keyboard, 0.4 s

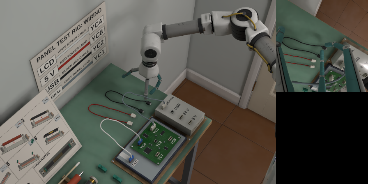R 44 1390 1121, -3 100 2, 79 3 -62, 99, tips 0 -132 181, 16 9 199, -15 9 200. Base. Camera 1437, 0 78 63, 100 0 0

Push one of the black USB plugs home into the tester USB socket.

> f21 s7
